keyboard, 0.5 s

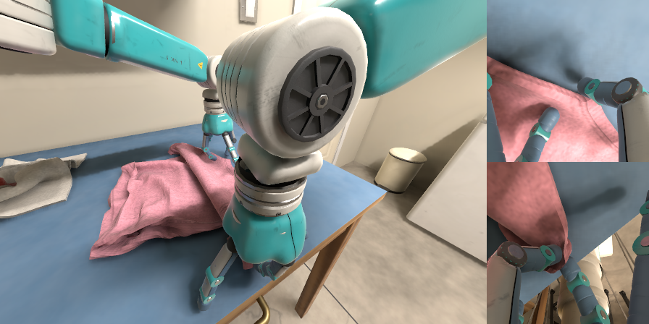R 22 228 113, 0 100 0, 52 0 -86, 0, tips 0 -15 121, 83 0 119, 0 -2 122, -76 0 122. L -68 235 422, 1 100 0, 81 -1 59, 28, tips 0 21 123, 93 0 111, 0 -20 123, -94 0 110. Base. Head 3 32. Camera 254, 0 52 85, 100 0 0

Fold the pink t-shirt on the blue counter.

L> f4 ring 1 0 1
